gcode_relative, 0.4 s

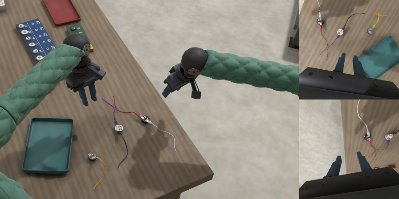R 801 -98 118, 30 17 -94, -39 92 4, 48. L 819 191 126, -23 -13 -96, -40 92 -2, 24. Camera -223 392 1347, 61 -25 -75, -29 -95 7

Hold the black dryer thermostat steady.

T1 G91 G1 X-33.9 Y40.9 Z-30.3 A2.1 B-7.8 C8.7 S47.7
T2 G91 G1 X-3.1 Y-90.9 Z-30.3 A-1.4 B5.4 C8.4 S24.2
